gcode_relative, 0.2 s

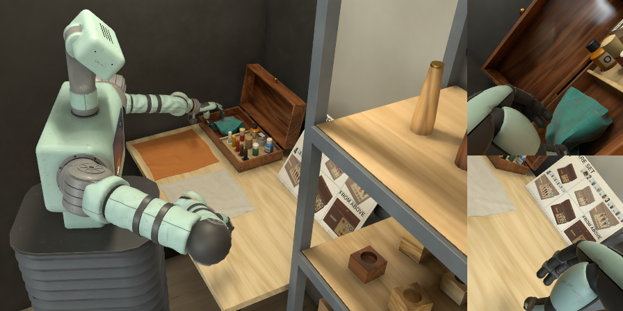R 339 -69 142, 0 0 -100, 82 58 0, 27, tips 13 20 104, 18 59 105, 3 59 105. L 363 677 72, 38 21 -90, -79 -43 -43, 34, tips 13 -16 104, 18 -63 105, 3 -63 105. Base. Camera 313 -1149 1218, 5 81 -59, 100 -6 0

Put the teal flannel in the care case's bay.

T2 G91 G1 X-8.9 Y-6.1 Z12.7 A-1.7 B3.3 C0.0 S34.2
